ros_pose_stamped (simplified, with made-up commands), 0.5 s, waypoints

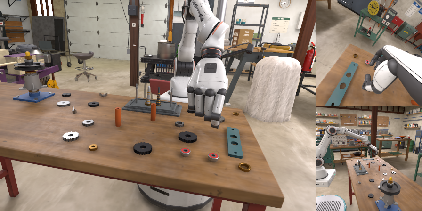R 684 341 76, -3 13 -99, 99 15 -1, 21, tips 24 37 155, 24 96 156, 9 62 106, -14 57 94, -30 55 85. Base. Camera 1264 430 334, -84 -41 -35, -46 89 5
pose: {position: {x: 0.6836, y: 0.3412, z: 0.0756}, orientation: {x: -0.652, y: -0.756, z: -0.039, w: 0.053}}
gripper: {position: 0.0212}
thumb: {thumb_x: 0.0237, thumb_y: 0.0367, thumb_z: 0.1548}
index: {index_x: 0.0239, index_y: 0.0961, index_z: 0.1563}
middle: {middle_x: 0.0089, middle_y: 0.0622, middle_z: 0.1056}
ring: {ring_x: -0.0141, ring_y: 0.0572, ring_z: 0.0937}
little: {little_x: -0.0301, little_y: 0.0554, little_z: 0.0846}
base: {forward: 0.0000, left: 0.0000, turn_left: 0.000}

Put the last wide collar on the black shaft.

pose: {position: {x: 0.7428, y: 0.4459, z: 0.0393}, orientation: {x: -0.764, y: -0.642, z: -0.055, w: 0.043}}
gripper: {position: 0.0208}
thumb: {thumb_x: 0.0234, thumb_y: 0.0370, thumb_z: 0.1547}
index: {index_x: 0.0239, index_y: 0.0959, index_z: 0.1564}
middle: {middle_x: 0.0089, middle_y: 0.0621, middle_z: 0.1057}
ring: {ring_x: -0.0142, ring_y: 0.0573, ring_z: 0.0935}
little: {little_x: -0.0304, little_y: 0.0555, little_z: 0.0850}
base: {forward: 0.0001, left: -0.0002, turn_left: 0.000}
